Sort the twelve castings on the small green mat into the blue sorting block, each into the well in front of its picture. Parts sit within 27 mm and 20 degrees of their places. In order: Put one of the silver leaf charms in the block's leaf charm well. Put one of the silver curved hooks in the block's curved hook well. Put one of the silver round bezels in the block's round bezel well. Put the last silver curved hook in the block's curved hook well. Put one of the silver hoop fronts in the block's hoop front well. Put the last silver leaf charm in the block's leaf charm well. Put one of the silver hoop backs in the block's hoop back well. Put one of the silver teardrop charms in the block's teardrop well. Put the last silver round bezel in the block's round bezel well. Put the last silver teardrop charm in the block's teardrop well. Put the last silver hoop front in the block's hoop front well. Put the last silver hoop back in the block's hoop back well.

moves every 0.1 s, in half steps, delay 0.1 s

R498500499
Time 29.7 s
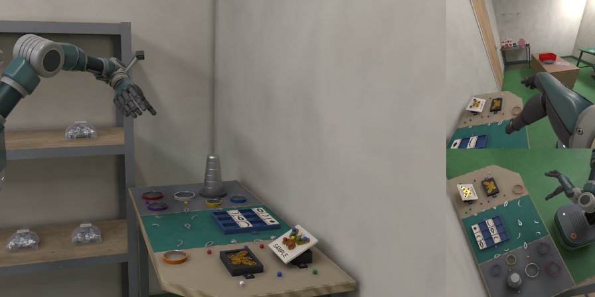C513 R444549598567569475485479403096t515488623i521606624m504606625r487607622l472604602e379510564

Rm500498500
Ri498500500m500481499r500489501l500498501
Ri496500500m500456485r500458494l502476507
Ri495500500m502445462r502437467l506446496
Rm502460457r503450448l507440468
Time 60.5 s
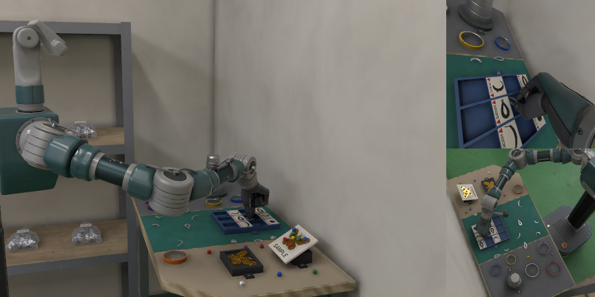C513 R524638619501600502547498588000t515536624i516557625m506544573r490540564l479539558e467589529

Rt500504500i500495500m500500501
Rt500504500i501495499
Rt500504500
Rt500501500
Rt500502499i500496499m500500498r500500499l501500499
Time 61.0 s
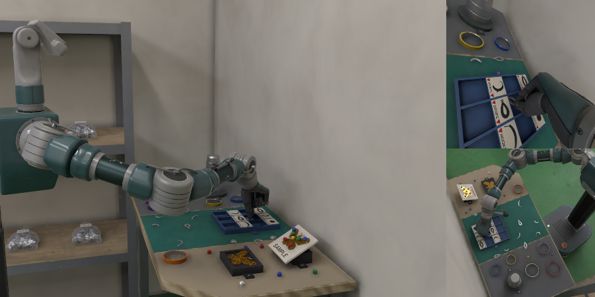C513 R524638619501600502547498588000t515540625i517552626m506544575r490541566l478539560e467589528

hold
Rt500500499i500499499m500500499
R495498503498500501500t500498500i499504500m500500501r500500501
R495498505t500497500i499506500l500500501
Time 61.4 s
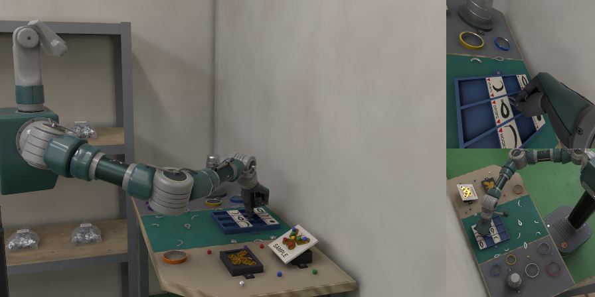C513 R524638619501600502547498588000t515539624i517552625m506544573r490541565l479539559e467589528

R495498505
hold
R496502501i500502500
R496504501i500501500
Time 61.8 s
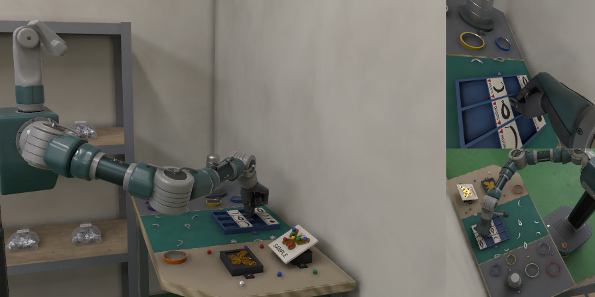C513 R523638620500600501547499588000t515536624i516557625m506544574r490541566l479539560e468588529

R496506501
R498506501
R498508499
R498512499
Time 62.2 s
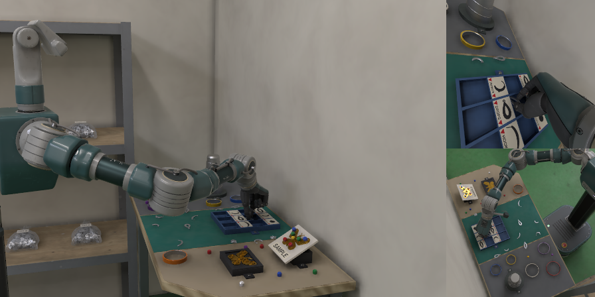C513 R523639620500600501547499588000t515536624i516557625m506544574r490541566l479539560e467589529

R498512501
hold
R498510501500500500500
hold
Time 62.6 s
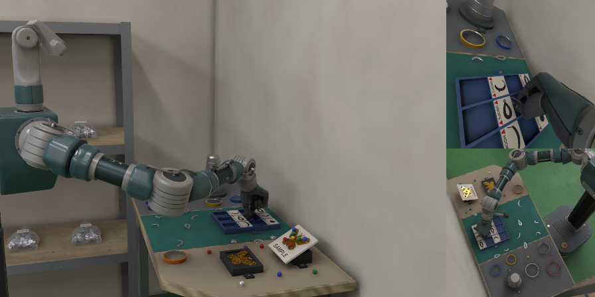C513 R523640620501600501547499588000t515536624i516557625m506544574r490541566l479539560e467590530

Rt500499500
Rt500503500i500497500
Rt500504500i500496500
Ri500501500
Rt500505500
Rt500506500
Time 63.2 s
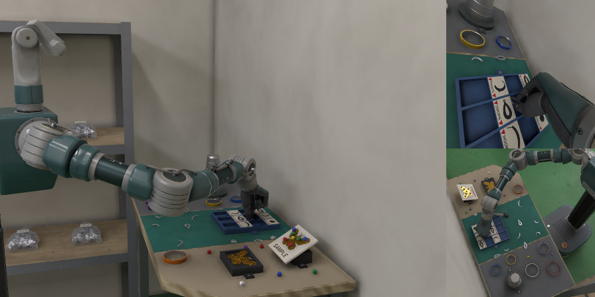C513 R523640620500600501547499588000t515537625i516556626m506544574r490541566l479539560e467590530

Rt500506500
Rt501509497i501491498r500500499l500500499
Rt501508496i501490497m500500498r500500498l500500498
Rt502508496i502490497m500500497r500500497
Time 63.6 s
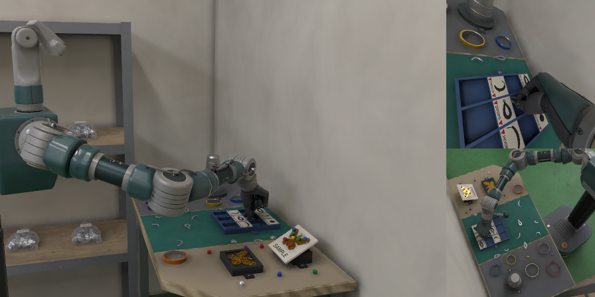C513 R524640620501600501547498588000t514542624i516555625m506544574r490541566l479539559e467590530

Rt502508497i502491497m500500497r500500497l500500498
Rt502510497i502490497m500500497r500500497l500501498
Rt502511496i502489496m500500497r500501498l500501498
Rt502512496i502488496r500501498l500501498
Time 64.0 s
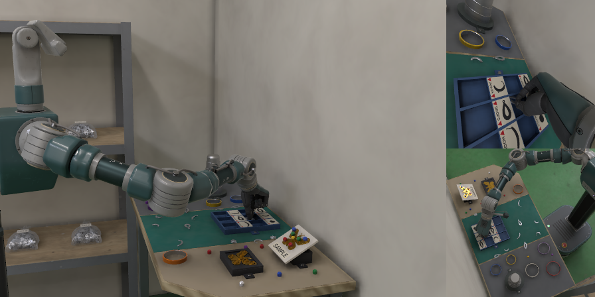C513 R524640620501600502547498588000t515542624i517554625m506544571r490541562l479539557e467590530

R492512498t502514495i502487495m500500498
R492514498498500501500
R492516498t502516494i501485493r500500499l500500499
R492514498t503517493i502484492m500500499
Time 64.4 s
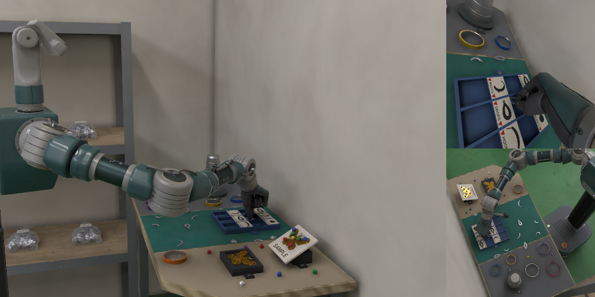C513 R524640620501600502548498588000t514542624i517553625m506544568r490541561l478540555e467590529

R495510497
R495508497t504518492i504482492m500500498r499501498l501500499
R495506497t504519491i504480491
R494504498t504520491l500501499
R494500498t504521491i504478490m500500499l500501499
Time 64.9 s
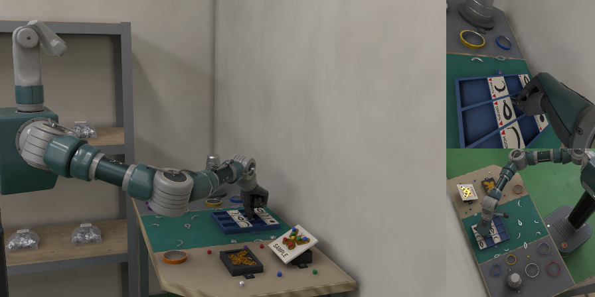C513 R523640620501600501547498588000t514543623i516554625m506544566r490542559l479540553e467590529

R494498498t504522490i504477489m500500498r500500499
R494496498t505523489i505476488l500500499
hold
Rt505522489i504475487m500501499r500501499l500500499
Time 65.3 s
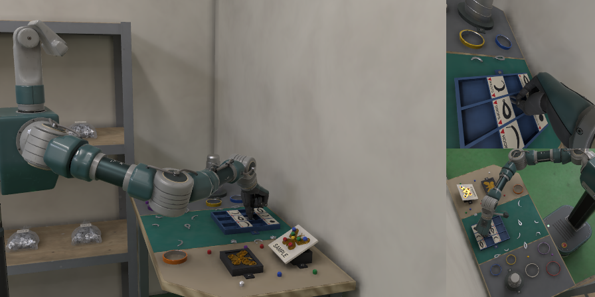C513 R523639620500600501548499588000t513546623i517553625m506544564r490542558l478541552e467589529

Ri505475487r500501499
Rr500501499
Rt506518492i504480490m500500499
R498502501t505513495i502485493r500500499l500501499
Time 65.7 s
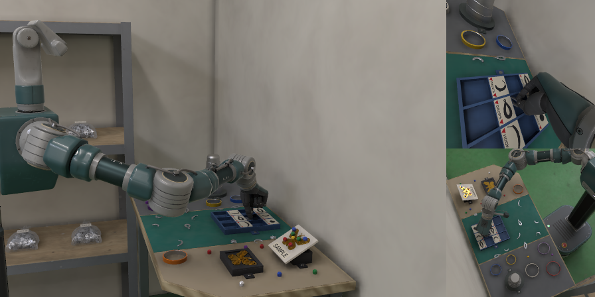C513 R523639619500600501547499588000t512546622i517552625m506545563r490543557l478541552e467589529

R498506499t505509497i502489496
R501506498t504504499i501495498m500501498r500501498l500501498
R505504497t504504499m501500500r500501500l501500500
R507504498t503504499m500499502r500500501l501499501
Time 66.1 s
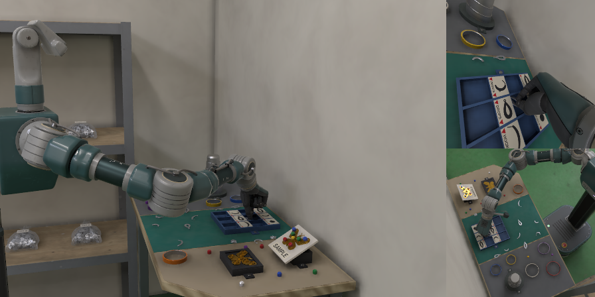C513 R523640619500600501547499588000t513544623i516553625m506545562r490543555l477542550e467590529

R507502498i501495498r500499502l501499502
R507502496t503503499
R507500498t502503499i500496499m500500501r500499501
R502492499t502502499m500500502r500499501l501499501
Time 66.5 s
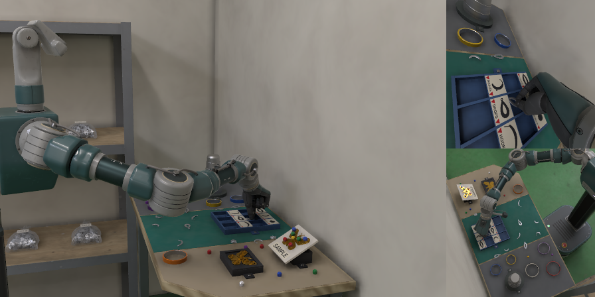C513 R525640619500600501547499588000t513544623i517554625m506544564r490543557l478541552e467590530

R498484499r500499502l501499502
R496472501498500499500t502502500i501497499m500500502
R494468500
R495466503498500501500r500500501l500500501
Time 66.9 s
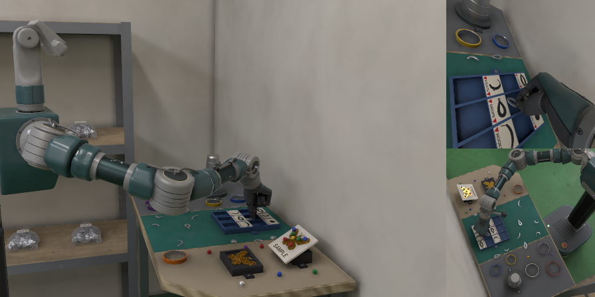C513 R526637619500600500547500588000t513542624i516554625m506544566r490541559l479540553e468588530

R496470501t502503499i500497499m500500501
R497480503i500496499
hold
hold
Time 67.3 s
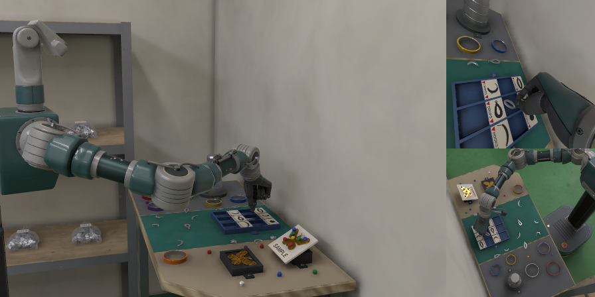C513 R525632619499600499547501588000t513543624i517554625m506544567r490542560l478540554e468586530

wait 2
Rt502498501i500504501m500499501
Rt501483503i498521503m500499502r500500501
Rt499466503i497537502m500500502r500500502l500500502
Rt501459500i498541498m500501504r500500503
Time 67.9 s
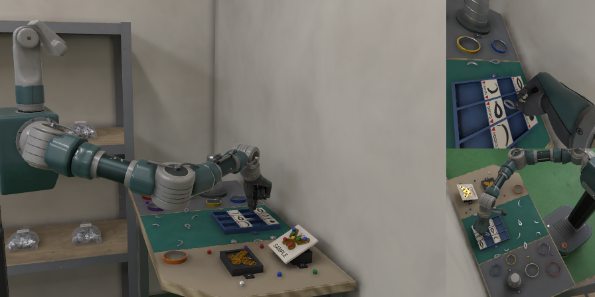C513 R525632619499600499547501588007t515533626i515567628m506543569r490542560l478540554e468586530

Rt501465498i500526497r500501503l500500503
Rt501477496i501515496m500500502r500500502
Rt500487497i501509497m500499503r500500502
Rm500499502l500500501
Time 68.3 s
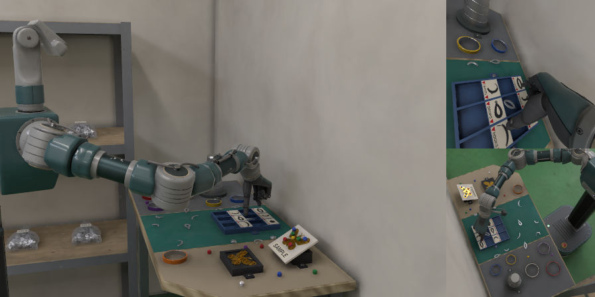C513 R525632619499600499547501588066t515492624i515601625m506544572r490542564l478540558e468586530

Rr500499501
Ri500501500
Rr500499501l501499501
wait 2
Rt501499500i502501500
Rt502506502i502497501
Rt501506502
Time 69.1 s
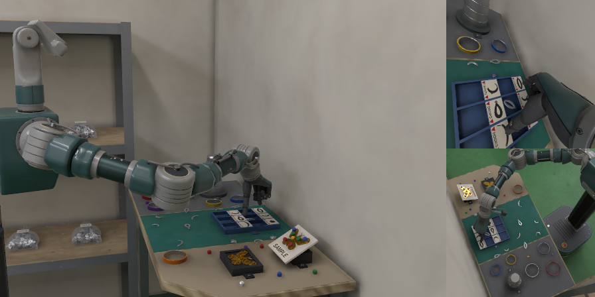C513 R525632619499600499547501588073t515487623i516606624m506543574r490540566l479539559e468586530

Rt501506502i502497501
Rt500506502i501497501
Rt500506502i501497501
Rt500506501i501497501
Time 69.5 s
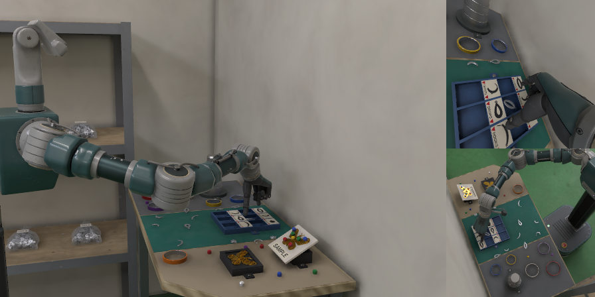C513 R525632619499600499547501588062t516495625i518601625m506543574r490540566l479539559e468586530

Ri502497501
Rt499503501i501497501
Rt500506501i501497501
Rt501506501i501497501
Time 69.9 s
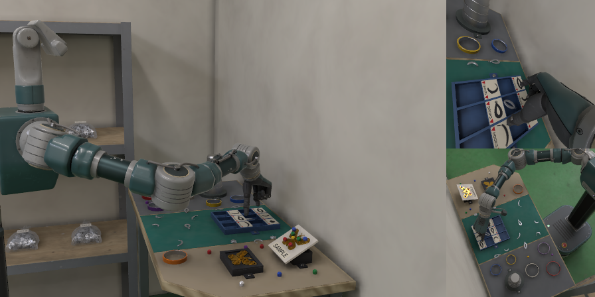C513 R525632619499600499547501588055t516501626i519598626m506543574r490540566l479539559e468586530

Rt502506501i501497501
Rt503516499i502484502
R496504499
R496508499501500498500t502513499i501488501
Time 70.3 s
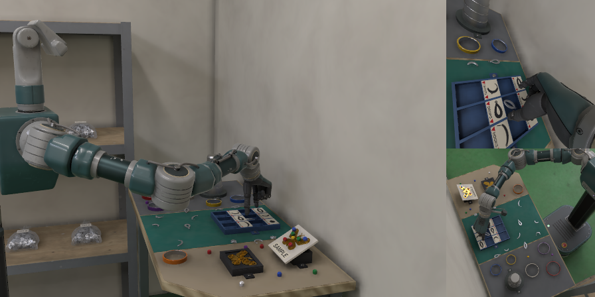C513 R525632619499600499547501588035t519515627i521586629m506543574r490540566l479539559e468586530

R496508499t502510498i500491500
hold
Ri500495499
R498498501i500497499
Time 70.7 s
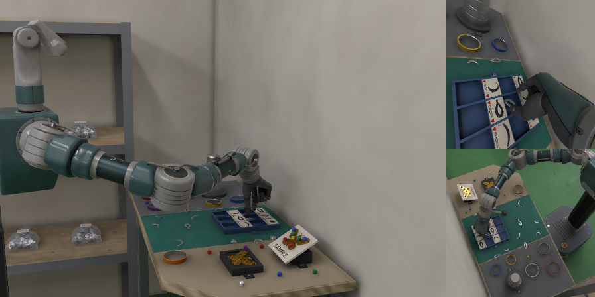C513 R525633619500600499547500588016t521528625i522574629m506543574r490540566l479539559e468587530

Rt500502500i500505499
Ri500493499
Ri500491498
Ri499490498
Ri499495498
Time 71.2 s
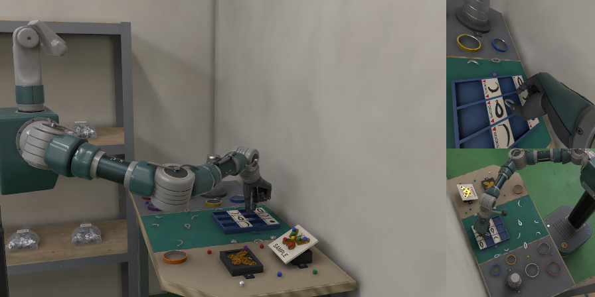C513 R525633619500600499547500588011t521529625i522568627m506543574r490540566l479539559e468587530

hold
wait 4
R498500501t496483498i495521495
R498502501t495484491i495516483
Rt496489482i496510483
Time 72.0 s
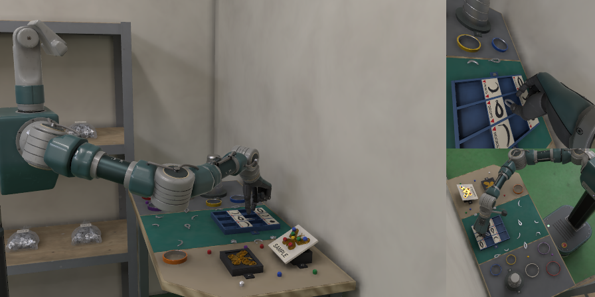C513 R525633619500600499547500588014t520526625i520568624m506543574r490540566l479539559e468587530

Rt498497484i499497489
R496498501502500501500t499502490i501491497
Rt500509497i501489500
R498498499500500500500t501512499i501488500
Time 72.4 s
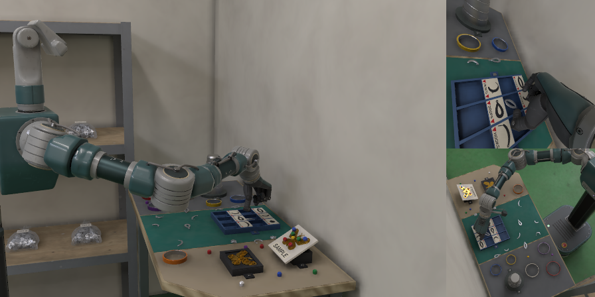C513 R525634619500600500547500588027t516517607i516573608m506543574r490540566l479539559e468587530

Rt501510500i501495500
Rt501506500i501495500
Rt500504500
Rt500497499i501496498
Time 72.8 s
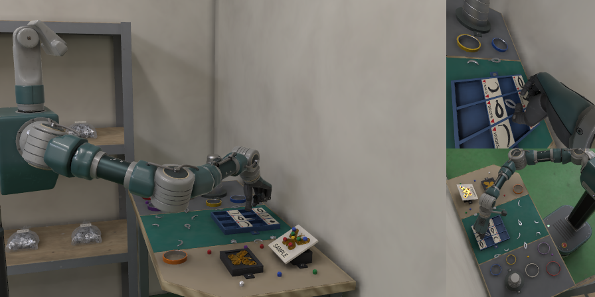C513 R525634619500600500547500588010t517528607i518564608m506543574r490540566l479539559e468587530

Rt500504497i501491496m500500498r500500498l500500498
Rt498500503i502496501m500501500r500500501l500500501
Rt497513505i502495502m500500501r500500501l500500501
Rt497513504i501500503
